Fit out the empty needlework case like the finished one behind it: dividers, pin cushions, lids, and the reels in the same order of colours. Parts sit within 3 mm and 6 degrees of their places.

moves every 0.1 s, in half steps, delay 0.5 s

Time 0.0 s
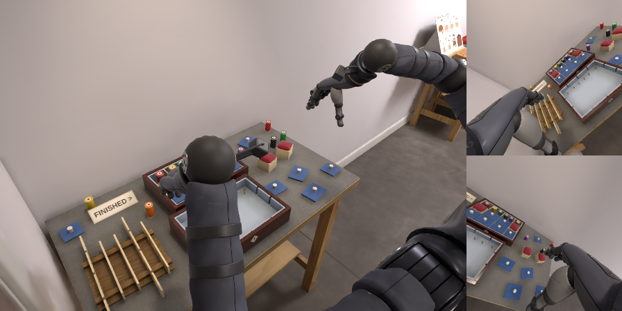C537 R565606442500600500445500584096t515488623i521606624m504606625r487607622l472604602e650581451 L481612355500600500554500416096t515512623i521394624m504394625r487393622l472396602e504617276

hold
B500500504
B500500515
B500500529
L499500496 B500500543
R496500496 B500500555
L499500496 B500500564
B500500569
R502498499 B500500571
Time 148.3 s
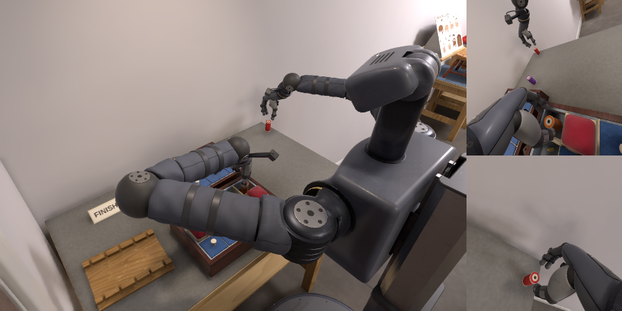C537 R539671556500600500446500584038t515520625i524573626m506574625r490540566l478539560e627619502 L509669443503600497490498401038t515480625i524427626m506427626r490460561l478460555e453607359

L494514604503482500500r500500502e538506579
L494520604504482502500
L493526599502484503500
L493526589501486502500
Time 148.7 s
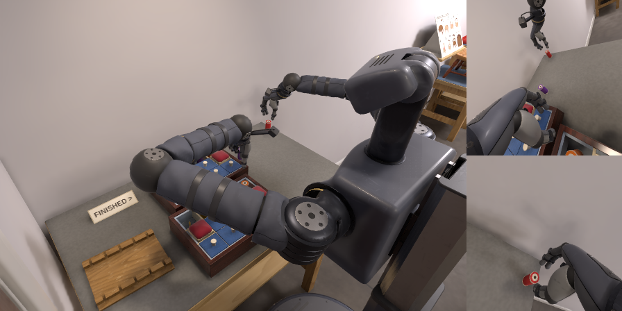C537 R539671556500600500446500584038t515520625i524573626m506574625r490540566l478539560e627620502 L509662459502600498499498400039t515480625i524427626m507426626r490460563l479461559e457602372

L496526572501488502500
L496524555504490502500
L496520535504494502500
L496514518501496502500
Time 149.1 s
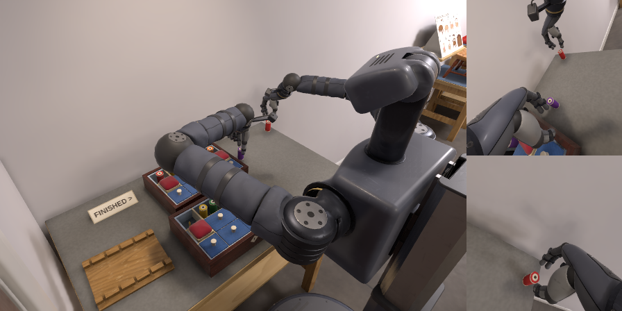C537 R539671556500600500446500584038t515520625i524573626m506574625r490540566l478539560e627619502 L507664482501600499512499401039t515480625i524427626m507426626r490460565l479461559e466604391

L499508508
hold
hold
hold
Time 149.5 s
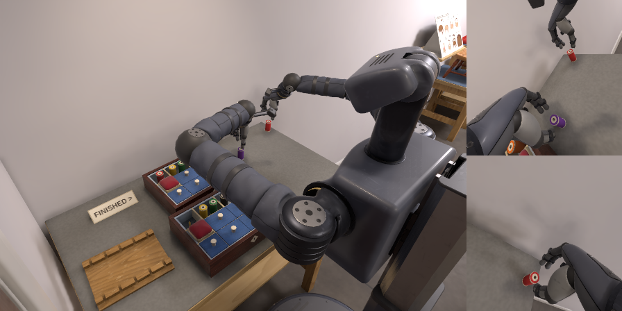C537 R539671556500600500446500584038t515520625i524573626m506574625r490540566l478539560e627619502 L506670499500600500522500402039t515480625i524427626m507426626r490460566l479461559e475609403

hold
L502508496
L502518493e496500495
L501530494
L500536497t500495500i500506500m500505500
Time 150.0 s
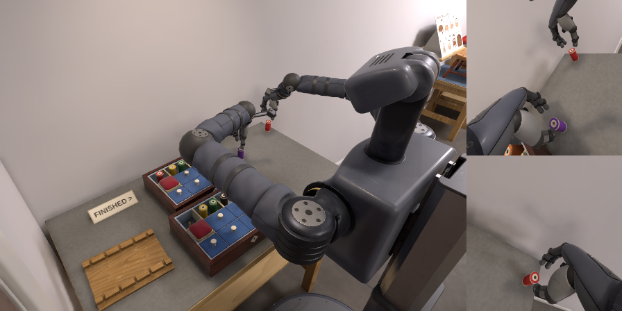C537 R539671556500600500446500584038t515520625i524573626m506574625r490540566l478539560e627619502 L506672501500600500523500403039t515480625i524427626m507426626r490460566l479461559e477611405

L502532499t500494500m500506500
L500518500t500494500i500506500m500506500
Lt500494500i500507500m500506500
Lt500495500i500506500m500506500
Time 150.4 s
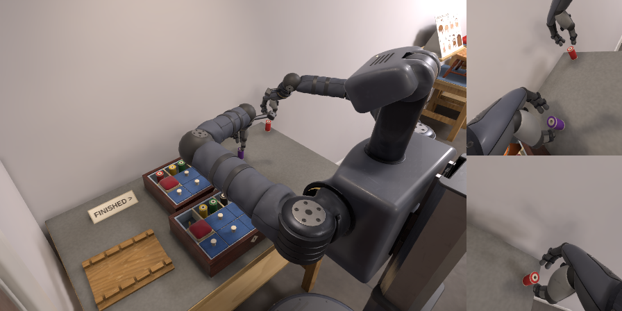C537 R539671556500600500446500584038t515520625i524573626m506574625r490540566l478539560e627619502 L506674500500600500523500403039t515480625i524427626m507426626r490460566l479461559e477611405

Lt500495500i500507500m500506500
L500500500t500500499i500507499m500501499
Lt500495499i499503499m500502499
Lt500490497i499502498m500504498r500499498l500499498
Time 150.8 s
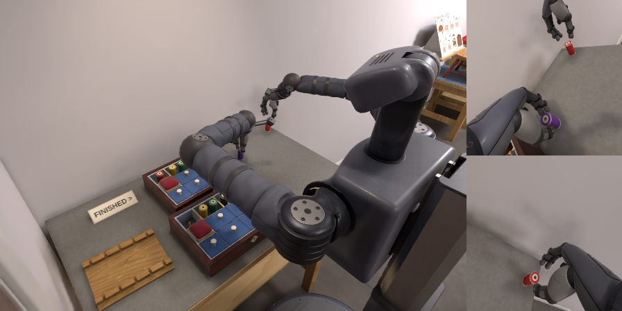C537 R539671556500600500446500584038t515520625i524573626m506574625r490540566l478539560e627619502 L507680500500600500523500403026t515474625i524433626m507433626r490460566l479461559e477614405

Lt501488497r500500497l501500497
Lt501490498i499503499r500500497l501500497
L500496500i499504499r500500497l501500497
L500484500t500492498r500500497
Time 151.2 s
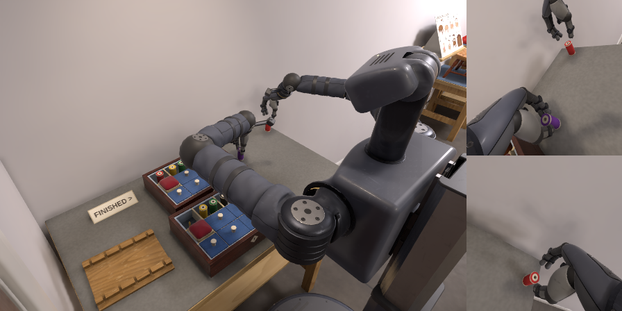C537 R539671556500600500446500584038t515520625i524573626m506574625r490540566l478539560e627619502 L506680500500600500523500403020t515473625i524440626m507437626r490460566l479461559e477614405

L500466497r500500497l500500498
L499440486500502500500r500500497l500500498
L497420472e480448473
L494418448500504500500r500499498l500499498
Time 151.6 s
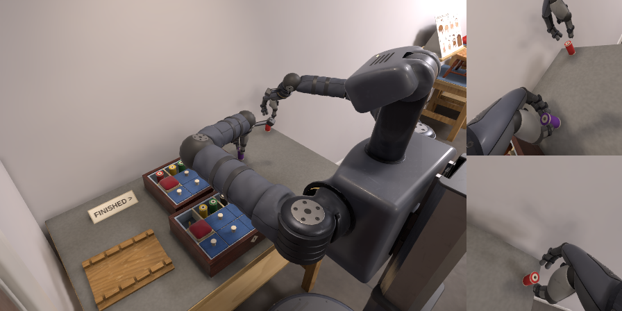C537 R539671556500600500446500584038t515520625i524573626m506574625r490540566l478539560e627619502 L507680500500600500523500403018t515471624i524438625m507436625r490460563l479461557e477614405

L492426424500506500500
L490444408499506498500
L488460399499508498500t501490497i499505499m499506498r499499499l500499499
L488476392499508498500t501489497i499506499e454478410
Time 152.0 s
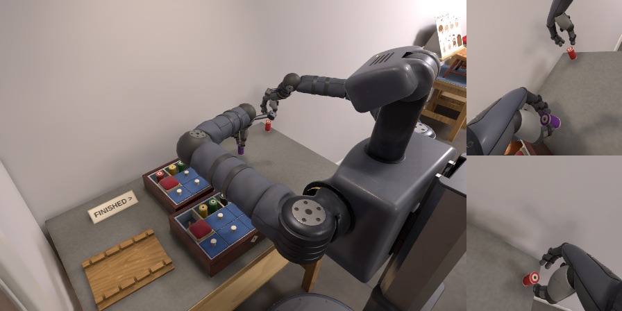C537 R539671556500600500446500584038t515520625i524573626m506574625r490540566l478539560e627619502 L506671498500600500522500402018t515471624i524438625m507437625r490460559l479461554e475611404

L488486389500508500500t501488497r500499499l500499499e460484408
L488496389498508501500i499506498r500498499e462496404
L488504389497510500500e468504402
L488510392497508500500e474508400
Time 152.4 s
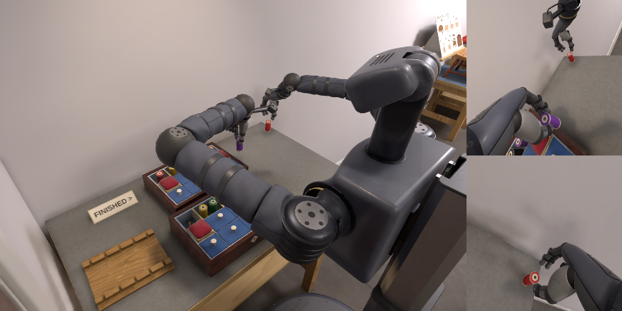C537 R539671556500600500446500584038t515520625i524573626m506574625r490540566l478539560e627619502 L505657484500600501519501402018t515471624i524438625m507437625r490459557l479460552e467600391

L488514399499508498500e482512401
L491516417499506498500e489516417
L496516436497506500500
L496516458t500490498i500505499m500505498
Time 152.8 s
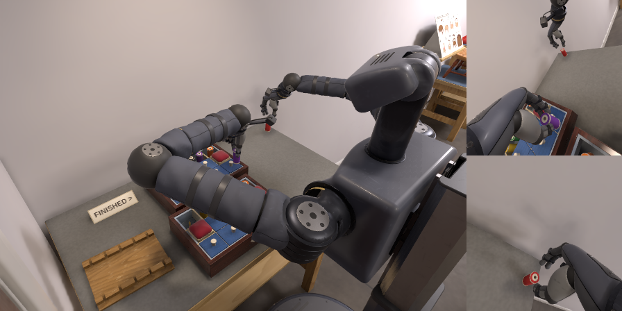C537 R539671556500600500446500584038t515520625i524573626m506574625r490540566l478539560e627619502 L502653458499600501512501401017t515470624i524439626m506437625r490458556l478458551e457597371

L498514477t500492498i500504499m500504498
L499508491
hold
hold
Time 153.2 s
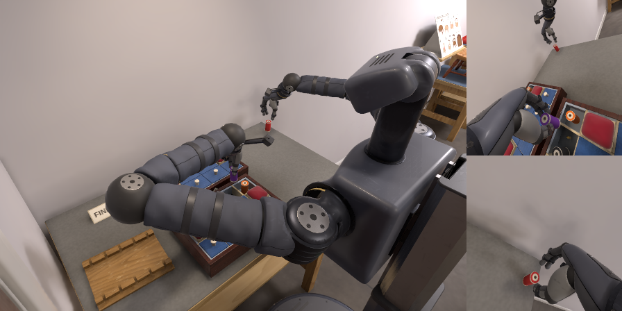C537 R539671556500600500446500584038t515520625i524573626m506574625r490540566l478539560e627619502 L500656438500600501507501400017t515470624i524439625m506437625r490457556l478458551e453600350

hold
hold
R500510500 L500506500
R500520497 L500512497500500497500
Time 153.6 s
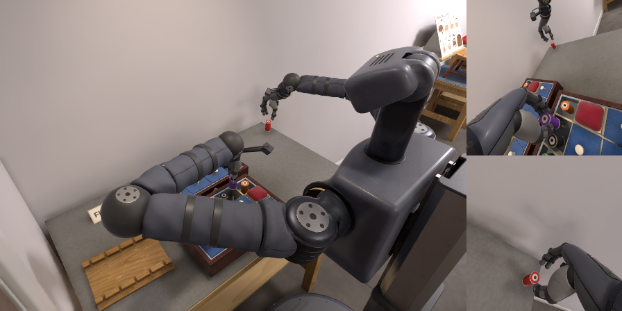C537 R539671556500600500446500584038t515520625i524573626m506574625r490540566l478539560e627619502 L499658433500600500506500400018t515471624i524439626m506437625r490457556l478458551e453602344

R500530497 L500512497499500496500
R500534500t500505500i500494500m500496500 L499510498499500496500
R500530500m500495500 L499510498
R500520500t500505500i500493500 L500510500
Rt500505500i500493500m500495500 L502518499
Rt499504500i500493500m500495500 L502526499
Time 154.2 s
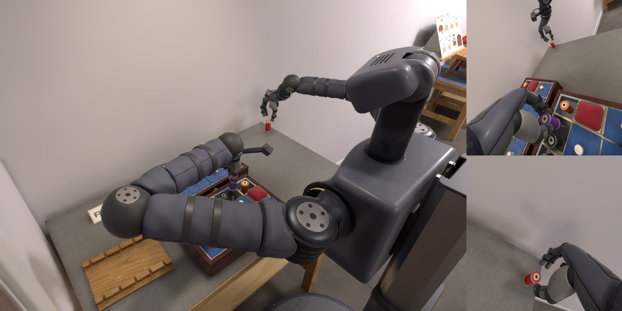C537 R539673556500600500446500584038t515520625i524573626m506574625r490540566l478539560e627620502 L499659433500600500506500400018t515471624i524439626m506437625r490457556l478458551e452603343

Rt499505500i500493499m500495500 L500528500
Rt499500500i500498499m500495500 L500524500
Rm500495500 L500522500
R502500499t501506498i499497499m500499499 L502522499
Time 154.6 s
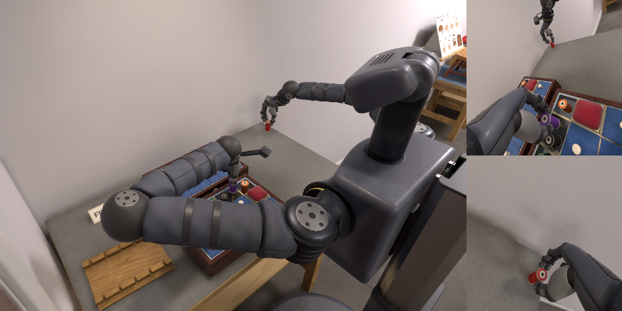C537 R539679555500600500446500584029t516525625i524568626m506570625r490540566l478539560e626623502 L499662433503600500506499400018t515471624i524439626m506437625r490457556l478458551e452605343

Rt502512497i499495499m500499499r500500498l501500498 L500524500
Rt501510498r500500497 L500522500
Rm500497499r500500497l501501497 L500516500
Rt501508498i499494498r500500497 L500510500
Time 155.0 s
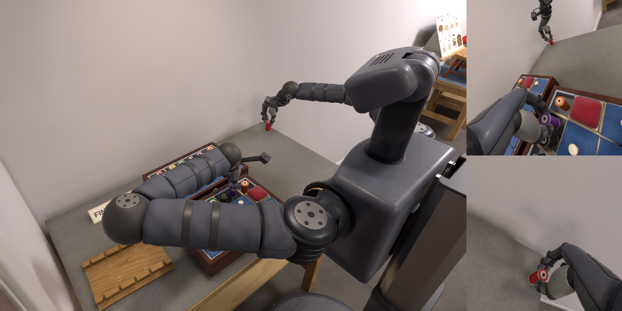C537 R539680555500600500446500584020t514528625i524561626m506564625r490540566l478539560e626623502 L499668433503600499506499400018t515471624i524439626m506437625r490457556l478458551e452608344

Rt501509498r500500497l501500498 Le500494500
Rr500500497l500500498
Rr500500497l500500498
Rt501510498m499496499r500501497l500500498
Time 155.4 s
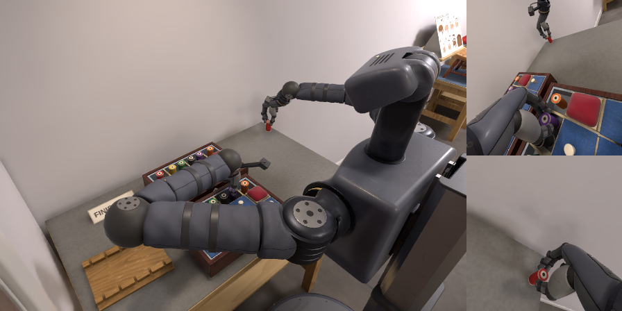C537 R539680555500600500446500584018t515529624i524561626m506564625r490540564l479539558e626623502 L500673433503600500506499400018t515471624i524439626m506437625r490457556l478458551e452611344

Rm499496498r500501497l500501498
Rl500501498
Rt501510497m500496498r500501498
Rt501511497l500501499
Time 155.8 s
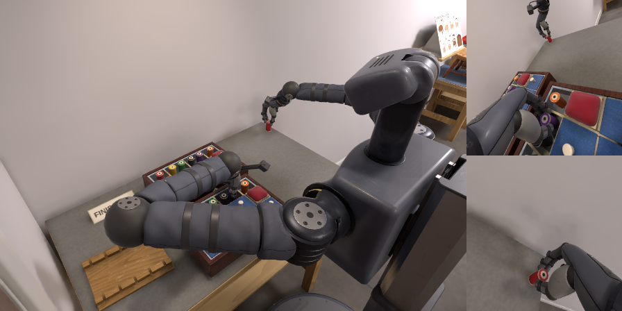C537 R539680555500600500446500584018t515529624i524560625m507564625r490540561l479540555e626623502 L500674433503600500506500400018t515471624i524439626m506437625r490457556l478458551e452610345

R500498500i499494498r500501499l500501499 Lt500494498i499503499m500503499
R499486498r500502499 Lt500498500i500501500m500501500
R496470495500498500500e498482501 L500500500500498500500t500501500i500499500m500499500
R487452472500494500500i499493498 Lt500502500i500497500m500498500
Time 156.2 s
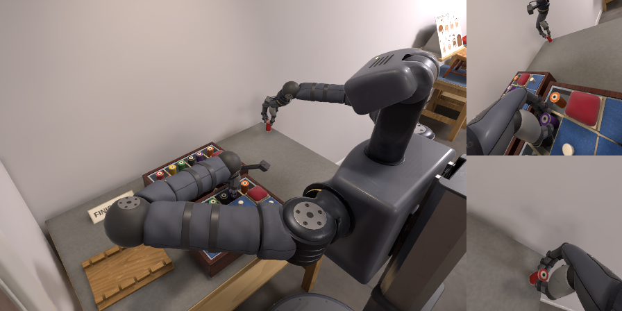C537 R539680555500600500446500584018t515529625i524560625m506563625r490541558l478541552e626623502 L499674433503600500506500400018t515471624i524439626m506437625r490457556l478458551e452610345

R474440447500488500500t501512497m500495498 Lt500503500i500496500m500496500
R466444426499482498500 L500500497t500504500i500496500m500496500
R459452414500480500500 L499496498t500507500i500487500m500492500r500502503l501502502
R454464407500478500500t502512497 L499486498t500505500m500494500r500503504l501502505
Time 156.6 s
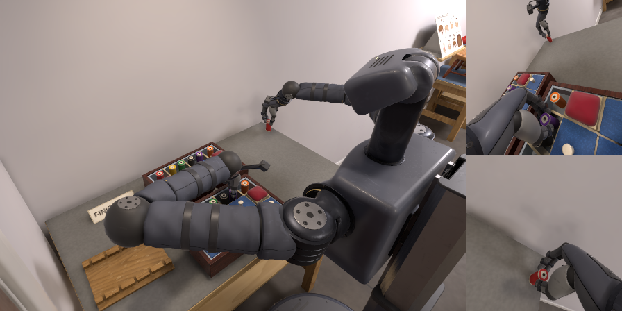C537 R539679555500600500446500584017t514530624i524560625m506564625r490542556l478542551e626623502 L500674433503600500506499400018t515471624i524439625m506437625r490457556l478458551e452610345

R453468405498478501500 L495472494t500501500i500496500m500498500r500500505l501502505
R454470403497478500500 L484456475t500507500i500494500m500493500r500500503l500501502
R454472403499478498500 L471444457t500512500i500490500m500488500r500500502l500500502
R452476401500478500500 L458446439r500500502l500500502
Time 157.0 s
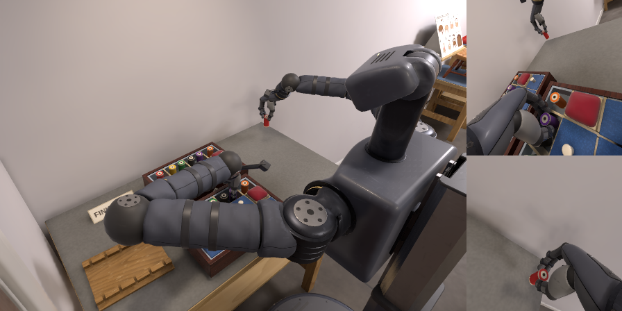C537 R534667545500600500439500579017t514530624i524560625m506564625r490543556l478542551e627618502 L500674433503600500507499400025t515475625i524436626m506433625r490457556l478458551e452610345

R452480401500478500500 L448454426r500500502
R452480401500476500500e456482497 L444466420500502503500r500500502l500500502
R452482401500476500500 L443474418r500500502
R454484403500478500500 L441478417l501500502
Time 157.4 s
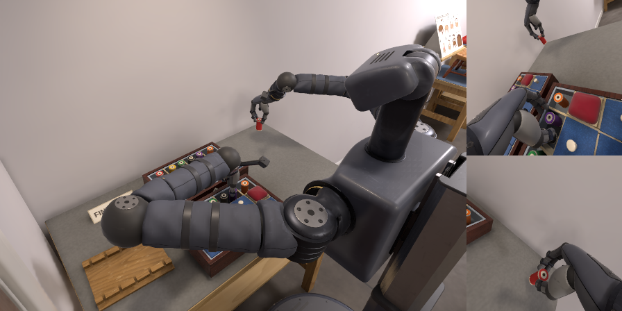C537 R524660525500600500427500568017t514530624i524560625m506563625r490543556l478542551e623615502 L498668430503600500507499400039t515480625i524426626m506426625r490459561l479461556e452607340

R454484403498478501500 L440482415r500501501
R454486403498476501500 L440488415r500501501
R452488401500476500500 L441490417498500501500
R452490401500478500500 L441494417
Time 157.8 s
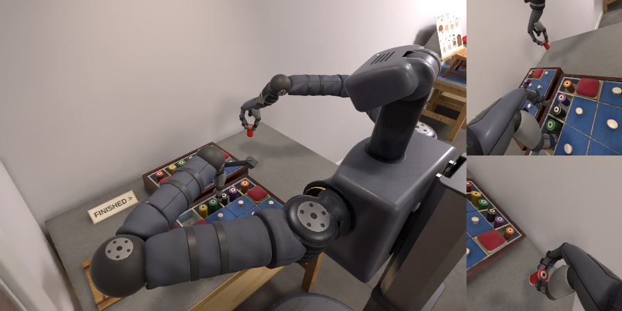C537 R515656505500600500417500556017t514530624i524560625m506563625r490543556l478542551e614612502 L489658417502600500506500400059t515491625i524416625m506416625r490459563l478461558e457608316

R452490401498478501500 L439496416
R452492401498476501500 L442500421e553532457
R454494403500476500500 L448502426500502503500e545530470
R454496403500478500500 L458504439e537522476
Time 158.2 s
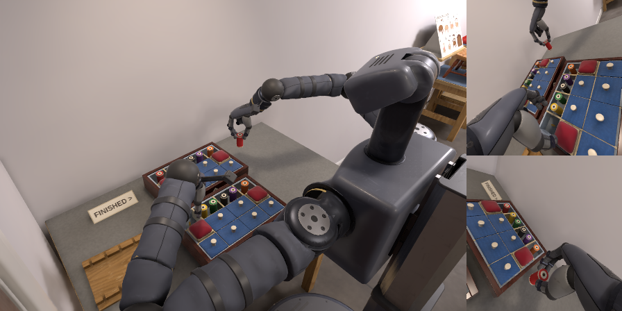C537 R505652484500600500409500541017t514530624i524560625m506563625r490543556l478542551e602610501 L476654399502600500506500400060t515491625i524416625m506416625r490459565l479461560e470616293

R452496401500478500500 L467506452
R452498401498478501500 L478506469
R452500401498476501500 L487506482
R454506403500476500500 L495504494
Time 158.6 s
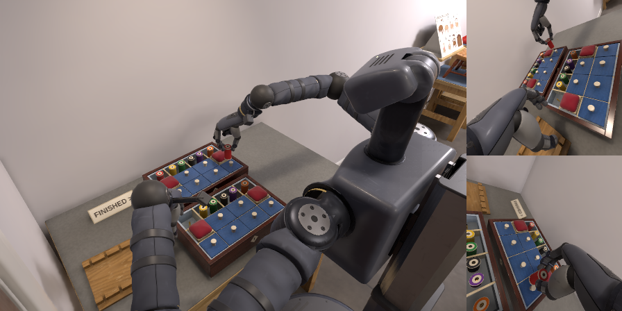C537 R494650462500600500403500524017t514530624i524560625m506563625r490543556l478542551e586608496 L463653380501600500506500400060t515491625i524416625m506416625r490460566l479461560e483623281

R454508403500478500500e439488440
R456514406498480501500e445482439
R460518415500480503500
R468524432500484503500
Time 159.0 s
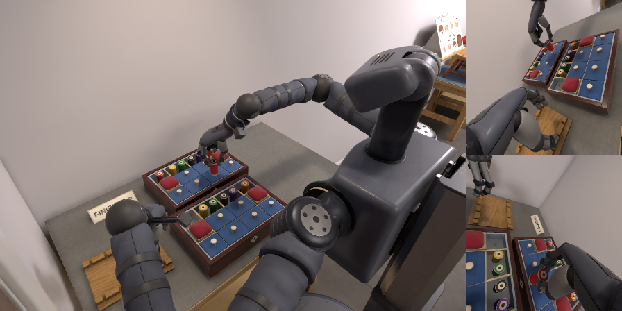C537 R482649437500600500400500504017t514530624i524560625m506563625r490543556l478542551e570607486 L454654367500600500505500400060t515491625i524416625m506416625r490460566l479461560e489627277

R476528451500488500500
R487524472
R495518489498498501500
R499510498
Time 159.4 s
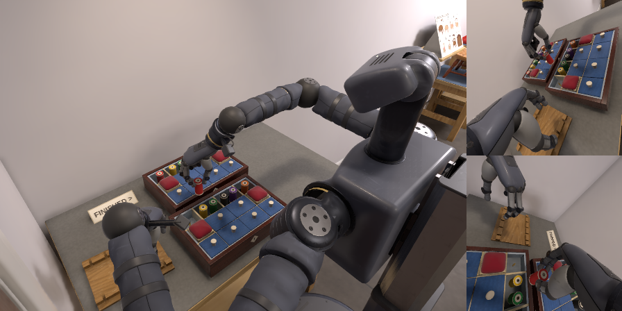C537 R472651416501600500401500487017t514530624i524560625m506563625r490543556l478542551e556605473 L453655366500600500505500400060t515491625i524416625m506416625r490460566l479461560e490627277

hold
hold
hold
hold
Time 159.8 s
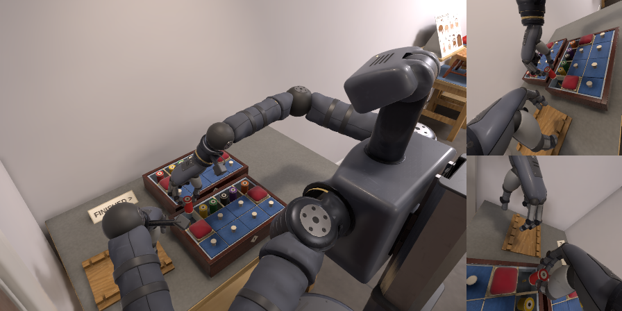C537 R467656404501600500402501478017t514530624i524560625m506563625r490543556l478542551e549608464 L453655367500600500505500400060t515491625i524416625m506416625r490460566l479461560e490627277

R501514502496500498500
R500526503492500496500
R500532503
R501532502i498492498m500496499
R500526500
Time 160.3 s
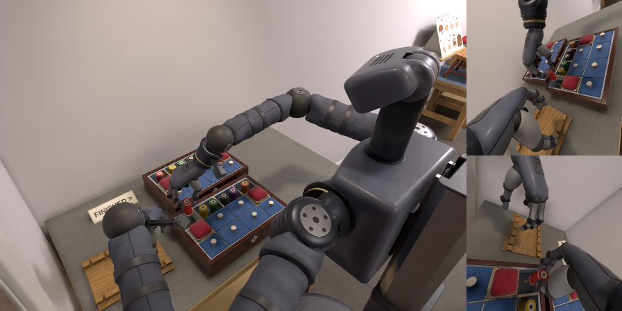C537 R466658404500600500402500478017t514530624i524560625m506563625r490543556l478542551e549609465 L453655367500600500505500400060t515491625i524416625m506416625r490460566l479461560e490627277

R500522500
R500522500 L500500500
R501524502
R501524502
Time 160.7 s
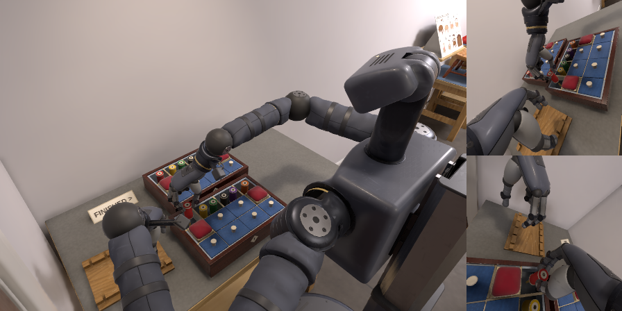C537 R466662404502600496403501478017t514530624i524560625m506563625r490543556l478542551e549612465 L453655367500600500505500400060t515491625i524416625m506416625r490460566l479461560e490627277

R500522500
R502516499e499516498
R502510499e504522502
Le502498499
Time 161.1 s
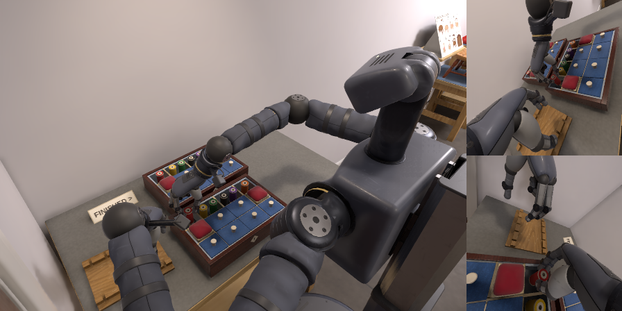C537 R466668404502600496403501478017t514530624i523560626m506564625r490543556l478542551e549615465 L453655367500600500505500400060t515491625i524416625m506416625r490460566l479461560e490627277

hold
hold
hold
hold
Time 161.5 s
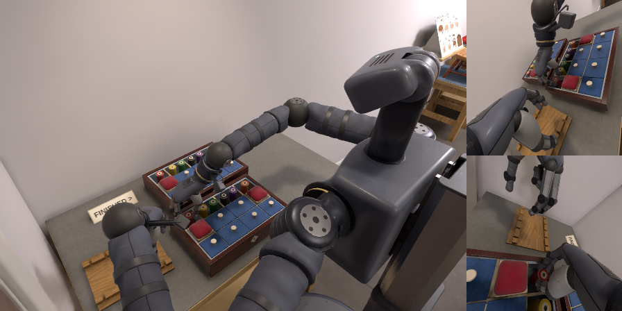C537 R466673404502600496403501478017t514530624i523560626m506564625r490543556l478542551e549618465 L453655367500600500505500400060t515491625i524416625m506416625r490460566l479461560e490627277

hold
Rt501506499i499496499m500498500
Rt500499500i500499500m500499500
R500500500499502498500t500499500i500502500m500502500
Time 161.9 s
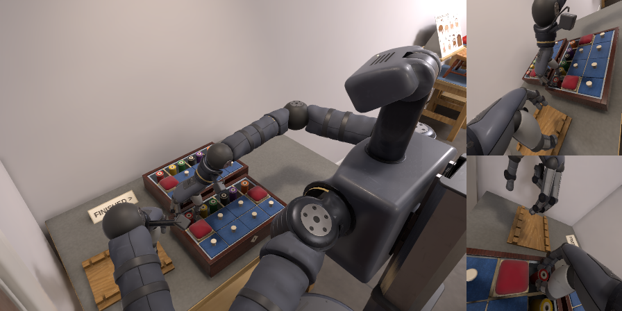C537 R466673404502600496402501478017t514529624i523560626m506563625r490543556l478542551e549621465 L453655366500600500505500400060t515491625i524416625m506416625r490460566l479461560e490627277

Rt500498500i500503500m500503500
R501498502500500500500t500497500i500504500m500504500
R501496502t501493500i500511500m500508500r500499502l500499501
R501486502i500511500r500497503l500500503
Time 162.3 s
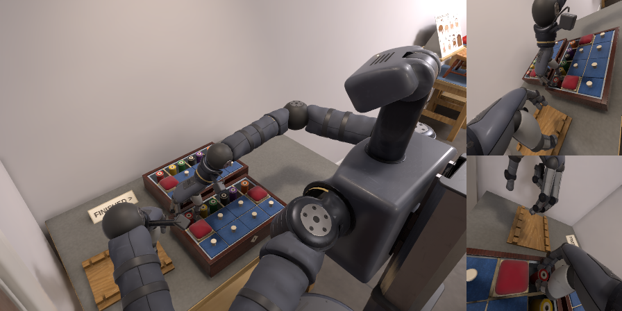C537 R466673404502600496403501478018t514529625i523560626m506563625r490543556l478542551e549620465 L453655367500600500505500400060t515491625i524416625m506416625r490460566l479461560e490627277

R506472505500502500500t501500500i500504500m500501500r500499505l500499504
R523456521500506500500t500494500i500507500m500506500r500499504l501497504
R540448538500510500500t500488500i500512500m500512500l501498505
R557450550501514502500r500500502
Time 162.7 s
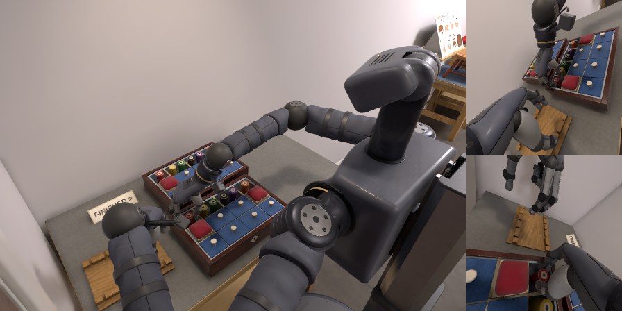C537 R466673404502600496402501478024t514526625i523563626m506566625r490543556l478542551e549620465 L453655367500600500505500400060t515491625i524416625m506416625r490460566l479461560e490627277

R566456560501518502500i500507499r500500502
R573466566502520499500l500500502
R574474567502520499500r500500502
R574480567502520499500r500500502
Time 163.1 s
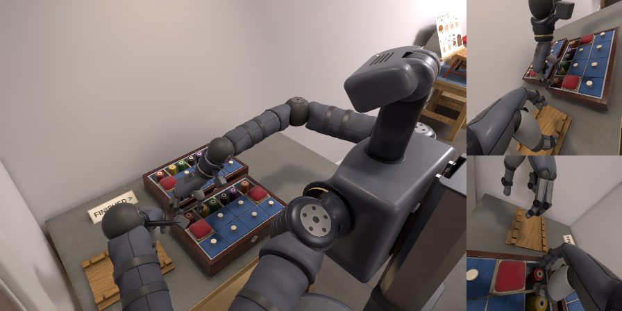C537 R467669405502600496402501479035t515522625i524572626m506572625r490541560l478541554e551617468 L453655366500600500505500400060t515491625i524416625m506416625r490460566l479461560e490627277

R575484569502520499500
R576488570502520499500r500500502
R578490569502520499500
R576492570502520499500
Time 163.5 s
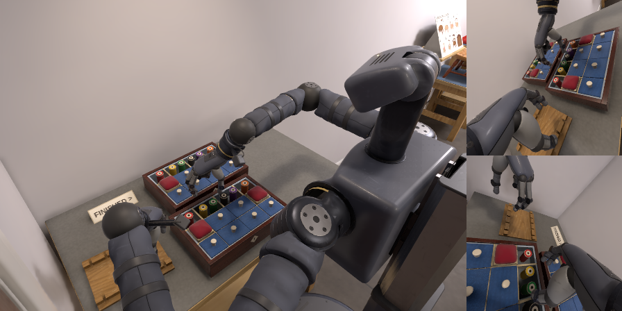C537 R482658418500600497400500493059t515510625i524584625m506584625r490541563l478539559e563610481 L453655367500600500505500400060t515491625i524416625m506416625r490460566l479461560e490627277

R575494569502520499500
R575496569500520497500
R575498569500520497500
R572502564502520499500
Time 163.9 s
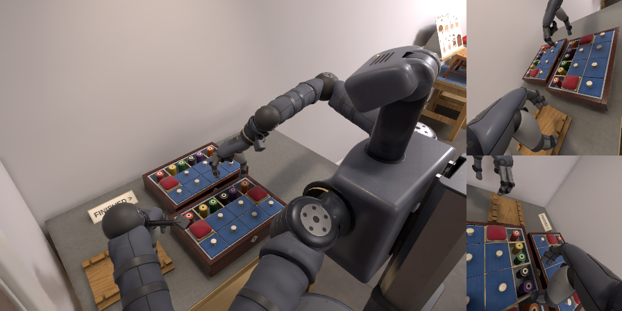C537 R498654433499600498400500509060t515509625i524584625m506584625r490541565l478539560e579607492 L453655367500600500505500400060t515491625i524416625m506416625r490460566l479461560e490627277

R565504559502518499500
R554506550502514499500
R540506538502510499500
R525506524502508499500
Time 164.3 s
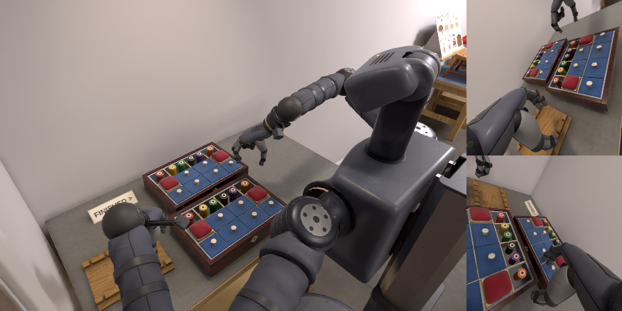C537 R515653449499600498403500524060t515509625i524584625m506584625r490541566l478539560e599606500 L453655367500600500505500400060t515491625i524416625m506416625r490460566l479461560e490627277

R515506514
R506506505
R501502502
hold
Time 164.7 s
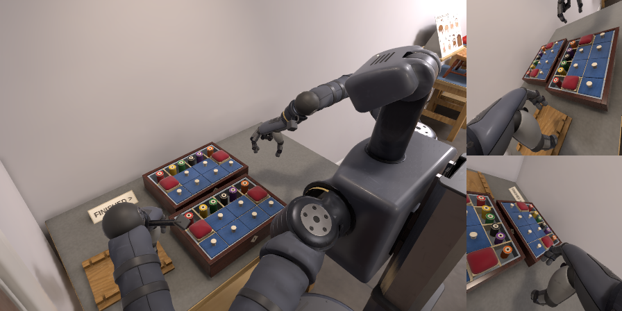C537 R529653462499600499407500537060t515509625i524584625m506584625r490541566l478539560e618608502 L453655367500600500505500400060t515491625i524416625m506416625r490460566l479461560e490627277

hold
hold
hold
hold
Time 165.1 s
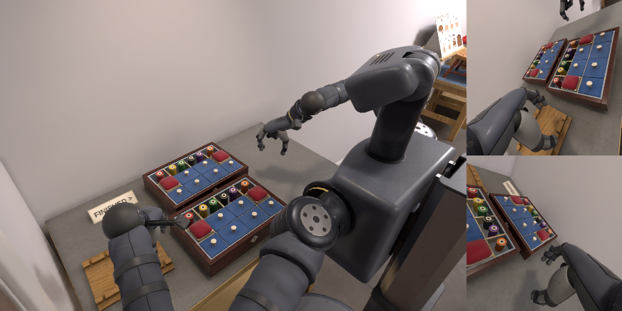C537 R533654465500600500408500540060t515509625i524584625m506584625r490541566l478539560e623609502 L453655367500600500505500400060t515491625i524416625m506416625r490460566l479461560e490627277

hold
hold
hold
hold
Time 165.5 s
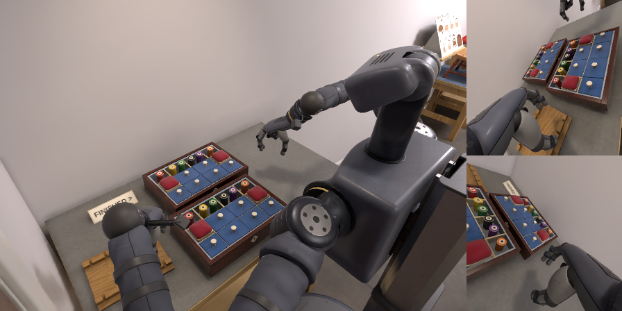C537 R533655465500600500408500540060t515509625i524584625m506584625r490541566l478539560e623609502 L453655367500600500505500400060t515491625i524416625m506416625r490460566l479461560e490627277

hold
hold
hold
hold
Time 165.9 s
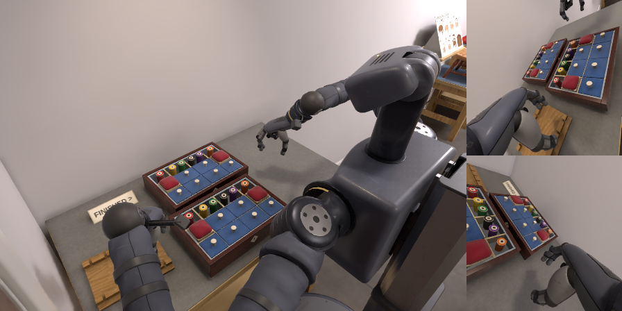C537 R533655465500600500408500540060t515509625i524584625m506584625r490541566l478539560e623609502 L453655367500600500505500400060t515491625i524416625m506416625r490460566l479461560e490627277

done
